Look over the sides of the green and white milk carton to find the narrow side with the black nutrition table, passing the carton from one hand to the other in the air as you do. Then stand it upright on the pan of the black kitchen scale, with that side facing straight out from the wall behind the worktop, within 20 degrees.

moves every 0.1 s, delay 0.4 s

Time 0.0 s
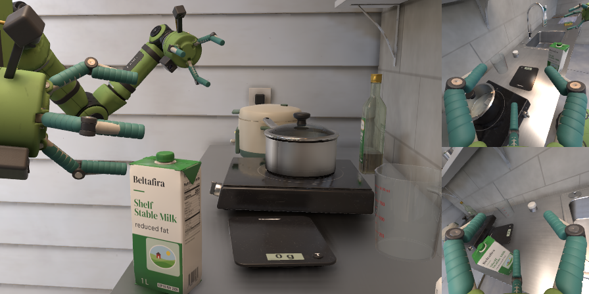C511 R477515368594517530531494405102e389558382 L490500514550523416420475445102e411534548

hold
L502502494501499501500
L506504484504498503500
L511508469507496506500
L514510457510494509500
L513514447512492512500
L511517441513490513500e521486502
L506519437513488514500e527486498
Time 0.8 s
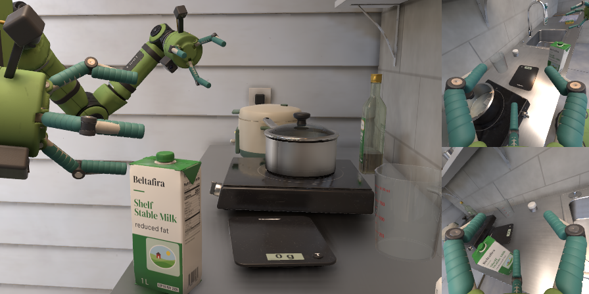C511 R477515368594517530531494405102e389558382 L491501511550526418421475444102e411534547

L501521435513487515500e535488490
L495522435511485515500e540490482
L489523436510485515500e543496471
L483523437508484513500
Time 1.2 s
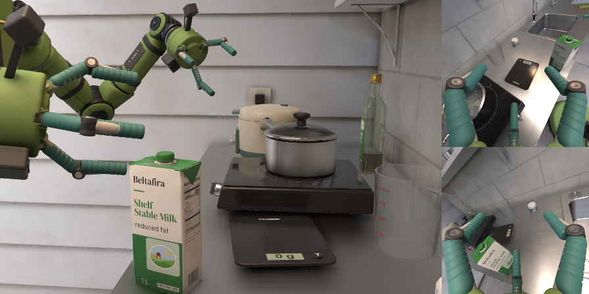C511 R477515368594517530531494405102e389558382 L495506494553544427430473433102e416530549

L478523439506484512500
L473523441504483510500
L469523443502483509500e531502454
L464523445501484507500e530494460
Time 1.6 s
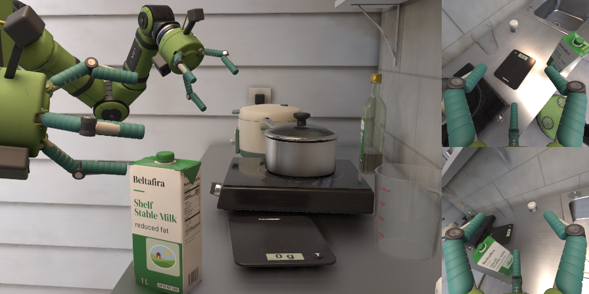C511 R477515368594517530531494405102e389558382 L494514472554562443448472420102e428527544

L461523448500485506500e529488463
L458524451499485505500e528487460
L456524453498486504500e525487454
L456523456498488503500e522487452
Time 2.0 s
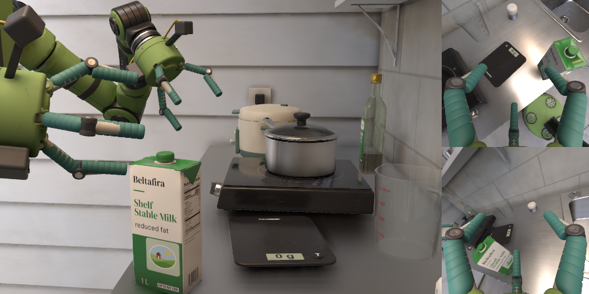C511 R477515368594517530531494405102e389558382 L485522452555571457468471410102e440529528

L458521461498490502500e518487452
L464518469498492502500e513488457
L470515476499494502500e511489465
L480510485499496501500e507491476
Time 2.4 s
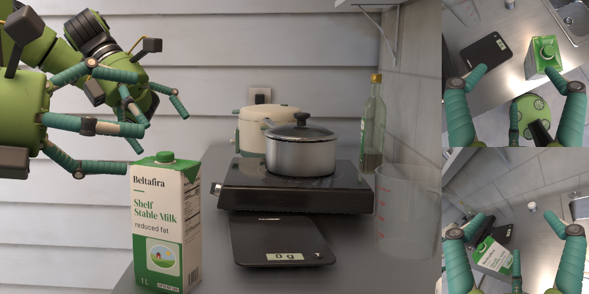C511 R477515368594517530531494405102e389558382 L471530436558574466485469406102e450525515

L489505492
hold
hold
hold
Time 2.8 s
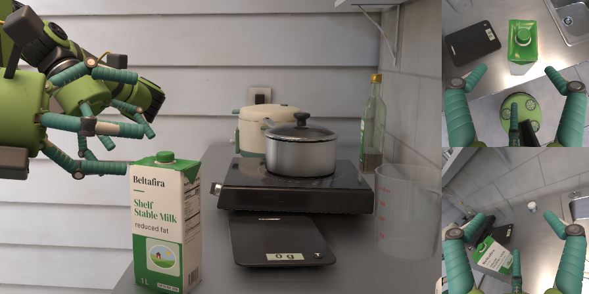C511 R477515368594517530531494405102e389558382 L460535425560574470494467406102e455521500

L509510495500500501500e504492505
L518521490501500502500e508483508
L527530486e511477509
L531534485501500503500e510477506
L529532486e506486503
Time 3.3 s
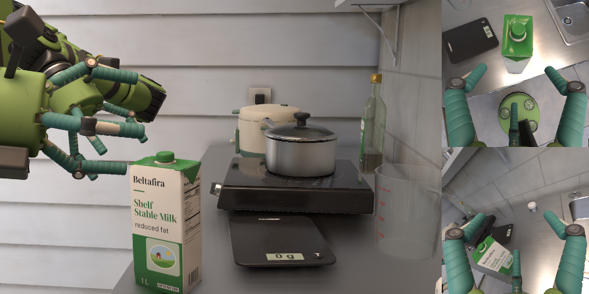C511 R477515368594517530531494405102e389558382 L458536424561574471496466406102e456520497

L525529488e501496500
L519522491500500501500
L513516494
L508510496
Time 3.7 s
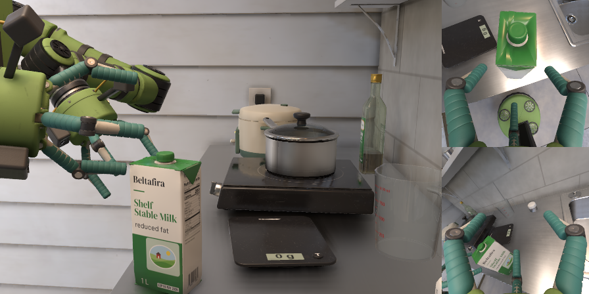C511 R477515368594517530531494405102e389558382 L465544420559575472497468405102e459514499

L505507497
hold
hold
hold
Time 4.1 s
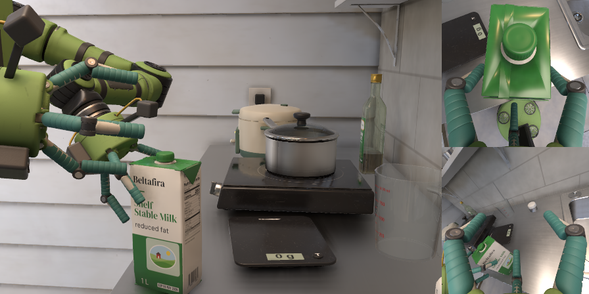C511 R477515368594517530531494405102e389558382 L472553417558577473498468405102e459513499

L500500500500500500460
L500500500500500500460
L500500500500500500460
L500500500500500500460
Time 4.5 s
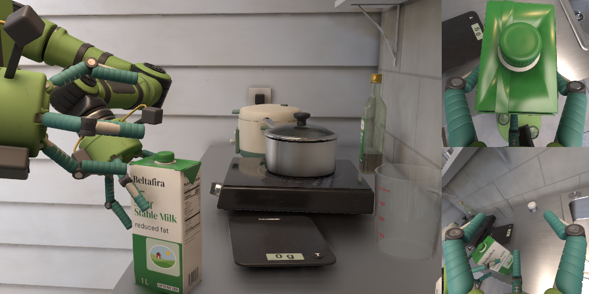C511 R477515368594517530531494405102e389558382 L474555416558577472497468405102e459514499

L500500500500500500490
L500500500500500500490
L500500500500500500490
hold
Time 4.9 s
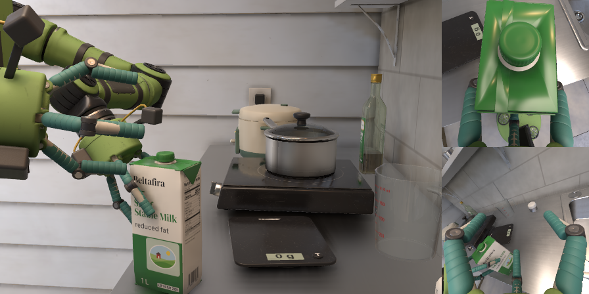C511 R477515368594517530531494405102e389558382 L473554416558577472497468405072e459514499

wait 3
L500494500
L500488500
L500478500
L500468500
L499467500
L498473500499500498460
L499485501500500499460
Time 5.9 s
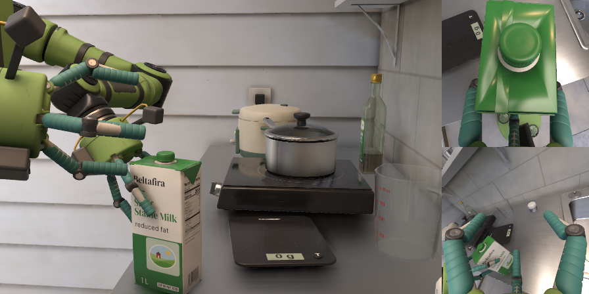C511 R477515368594517530531494405102e389558382 L474554416557578473498469405071e459514499

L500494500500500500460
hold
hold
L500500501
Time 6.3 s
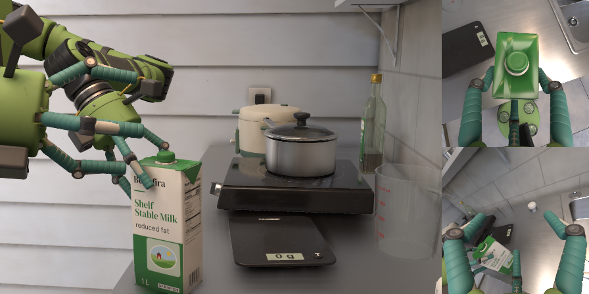C511 R477515368594517530531494405102e389558382 L473543416558577472497468405073e461509498

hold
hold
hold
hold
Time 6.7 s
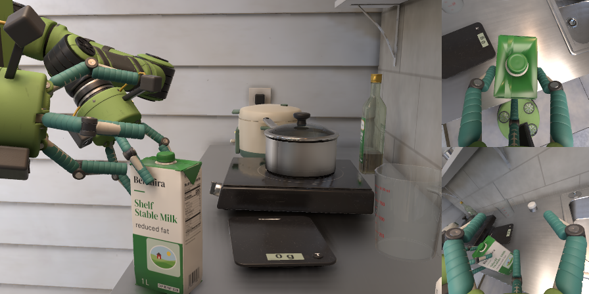C511 R477515368594517530531494405102e389558382 L474543416558577472497468405073e461509498

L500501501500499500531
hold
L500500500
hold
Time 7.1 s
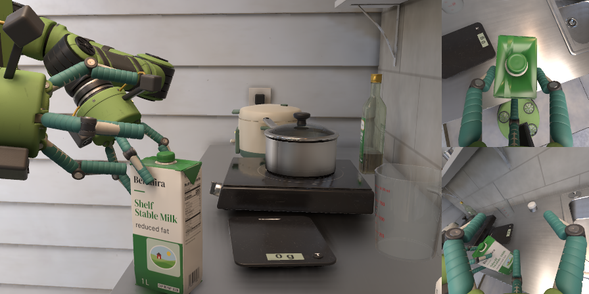C511 R477515368594517530531494405102e389558382 L473543416558577472497468405071e461509498

hold
hold
hold
hold
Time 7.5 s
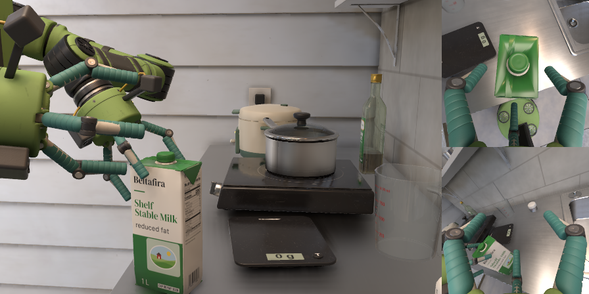C511 R477515368594517530531494405102e389558382 L473543416558577472498468405102e461509498

L500508500
L501517500500501500500
L501525500
L501526500e496509504
L501522500500501500500
L501517500
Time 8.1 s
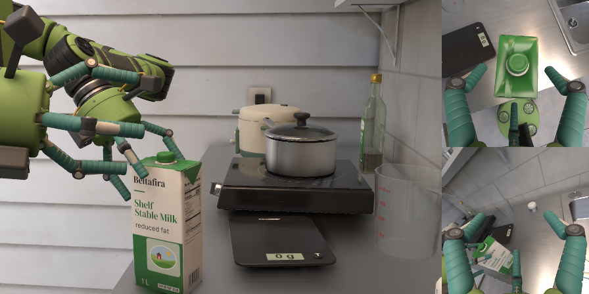C511 R477515368594517530531494405102e389558382 L473543416558577472498467405102e461509498

L500512500
L500508500
L500504500
hold
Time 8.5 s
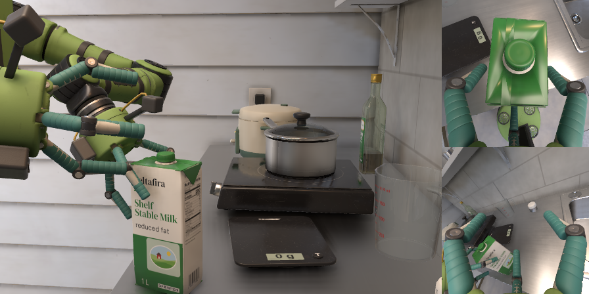C511 R477515368594517530531494405102e389558382 L474551416558577472497468405102e460512499

hold
L500500500500500500460
L500500500500500500460
L500500500500500500460
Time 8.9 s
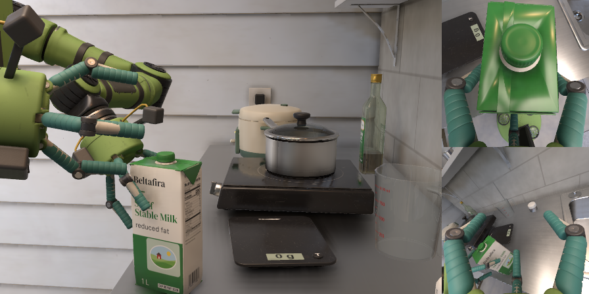C511 R477515368594517530531494405102e389558382 L474554416558577472496468405102e459514500

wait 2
L500500500500500500460
L500500500500500500460
L501500500500500500490
L501500500500500500490
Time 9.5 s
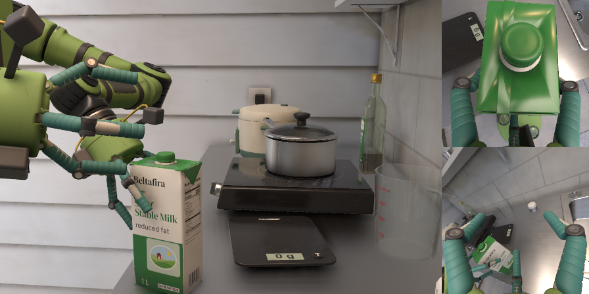C511 R477515368594517530531494405102e389558382 L474555416558577472496468405085e459514500

L501500500500500500490
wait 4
L501495500
L500488501
L500478500
L500468500
L498467499
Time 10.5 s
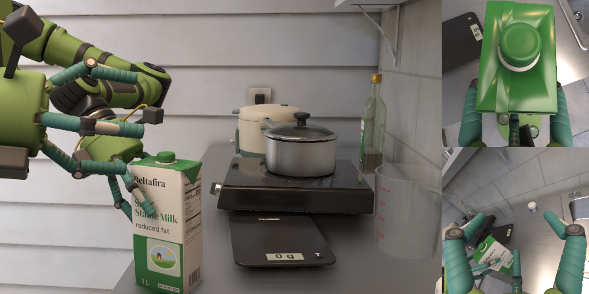C511 R477515368594517530531494405102e389558382 L474554416557577472496468405072e459514499

L497470500
L498479500
hold
L499494500
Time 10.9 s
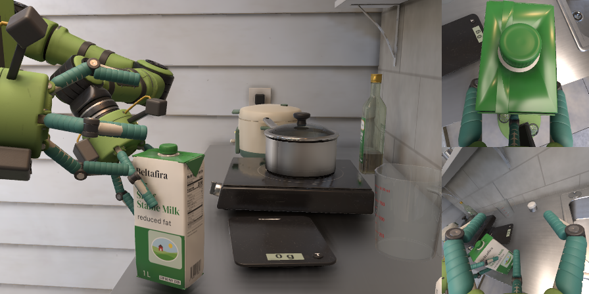C511 R478515368594517530531494405102e389558382 L474550416556578472497469405071e460511499

hold
L498496500499500498500
hold
hold
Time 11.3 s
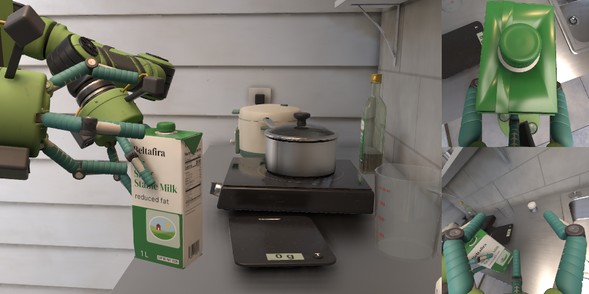C511 R477515368594517530531494405102e389558382 L474543416557578472497468405071e461508498

hold
R500499504498498502500 L502495502499504498500
R501499508496495504500 L505493504499508498500
R502499513494492507500 L509491507499514498500
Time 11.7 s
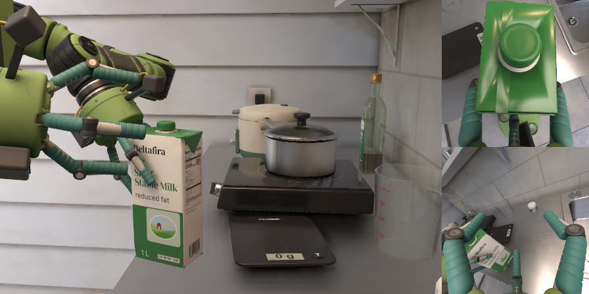C511 R477515368594517530531494405102e389558382 L474543416557577472497468405071e461508498

R503500515492490509500 L511491509500517499500
R503500517490488510500 L512491509500520499500
R503500517489486510500 L512491509499522499500e497485536
R502500517488485509500 L511490508499523498500e496485535
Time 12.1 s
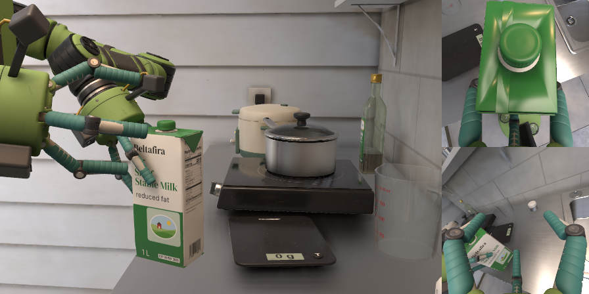C511 R477515369593519531533493406102e390557381 L475542416556577469493468406071e461508500

R502501516488484508500 L510490508499524498500e495485533
R502500516488483507500e518482467 L510491508499524499500e494486529
R502501516488482506500e513480465 L510492509499524499500e494487525
R501501516489482505500e512479467 L510493508499523499500e495488521
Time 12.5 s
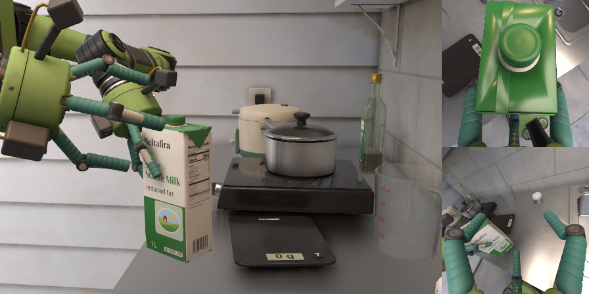C511 R479515374586532540546488412102e396554371 L479541419548577458472468409071e461504511

R501502516489481503500e510480469 L510493508499523499500e495489517
R501501516490481502500e510479471 L509493508498523499500e496491513
R502502516490480500500 L510493508498524499500
R502502516491480499500 L510493509498524499500
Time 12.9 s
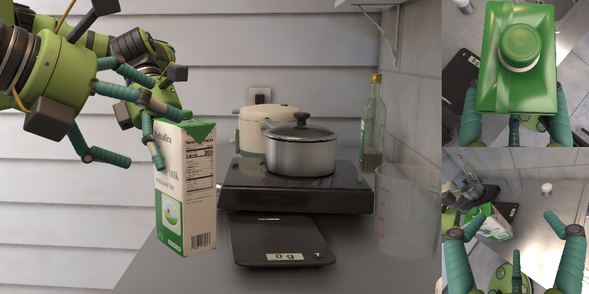C511 R480516379574545550563481425102e402549360 L483539421534577447448468421071e459499521

R502502516492480498500e513484487 L510494509499524499500
R502502516493480498500e511483485 L511495510499523499500
R502503517494480497500e512484488 L511495509499523499500
R502503518495480496500e514488496 L511496509498524499500
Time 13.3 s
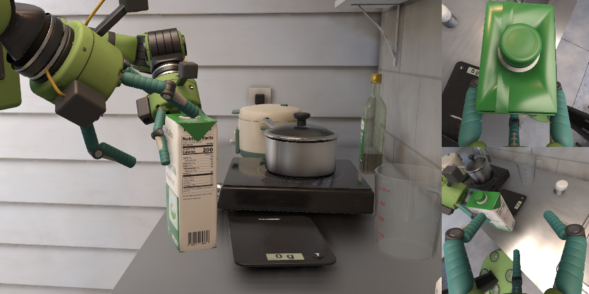C511 R481516385560554559578475443102e406542350 L486538424518577439428468438071e458496526

R503504518495480495500 L511497510499524499500
R503504519496481495500 L512497511499522499500
R503504518497483495500 L511498510499519499500
R502504516498486496500 L510498509499516500500
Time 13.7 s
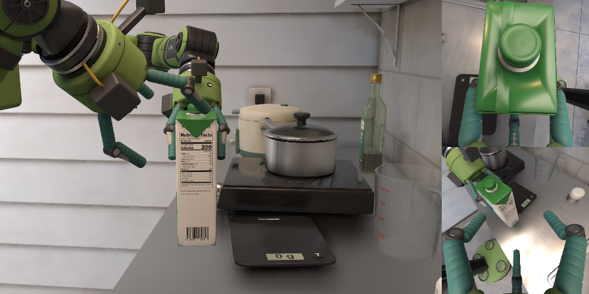C511 R482517390546559566589469466102e410536346 L490537427500578437414468460071e458496525

R501503512499489497500 L507498507499512500500
R500502508 L504497505499507500500
R500500504500497499500
hold
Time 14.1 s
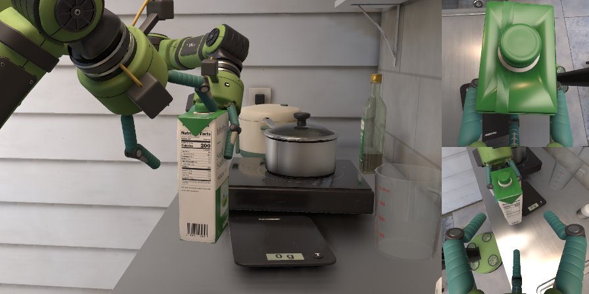C511 R484519396534560572592463488102e415534347 L494537430484578439407468484071e460497520

hold
L499496500498500501500
hold
hold
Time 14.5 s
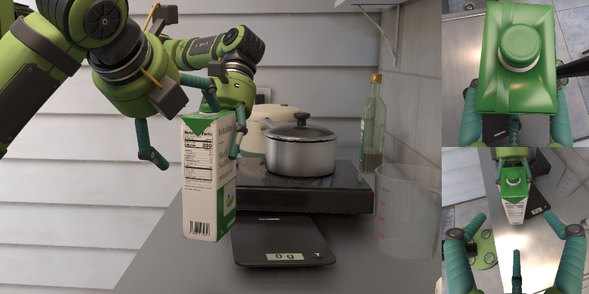C511 R484520399528560575592461497102e418533348 L497538432478578441405468494071e461497517

L499497501
hold
hold
R497499500 L498496501
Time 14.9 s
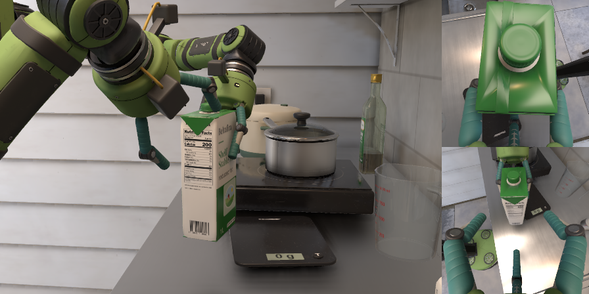C511 R484520400528560575592460497102e418533348 L496538432477577440405468494071e461497517

hold
R497499500 L498496501
hold
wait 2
R504503513497500501500
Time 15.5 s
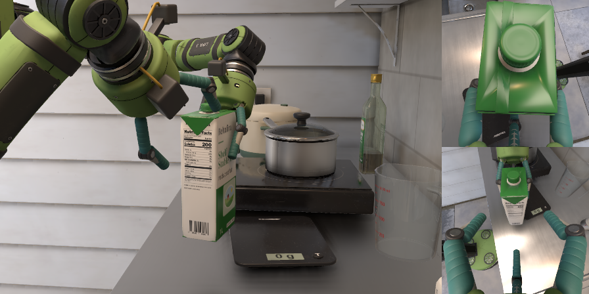C511 R484520400528560575592460497102e418533348 L496538432477577440406468494071e461497517

R508507526493500502500
R513512538490499504500e526493520
R515515542488499505500e528493524
R514516540490500504500
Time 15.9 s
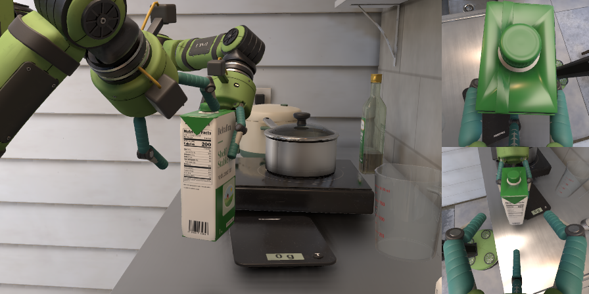C511 R484520400528560575592460497102e417533348 L496538432477577440406468494071e461497517

R511516534
R507514524
R504511516
R502508509
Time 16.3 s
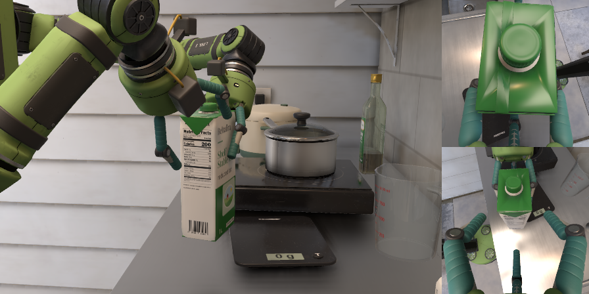C511 R489524411525569568594465502102e424532354 L496538432477577440406468494071e461497517

R501505506
hold
R499501502
hold
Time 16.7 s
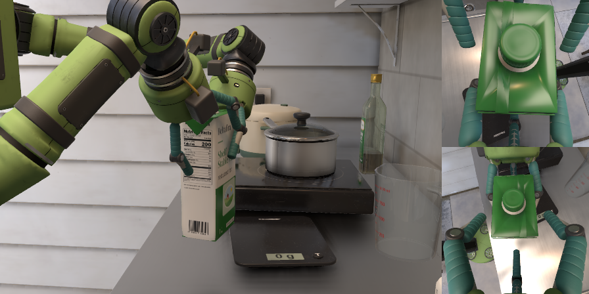C511 R491529419524572565594466503102e428532359 L496538432477577440406468494071e461497517

R498500500500500500460
R499499500500500500460
R499499500500500500460
R499499500500500500460
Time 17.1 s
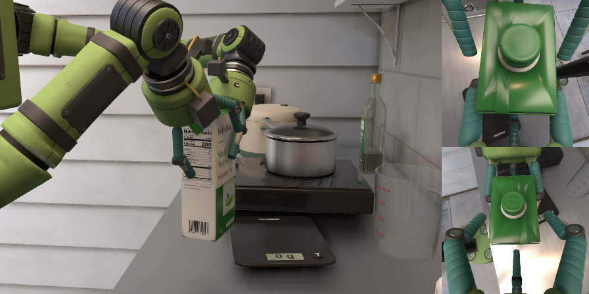C511 R492530421524572565594466503102e428532360 L496538432477577440406468494071e461497517

R499500500500500500460
R499500500500500500490
R499500500500500500490
R499499500500500500490
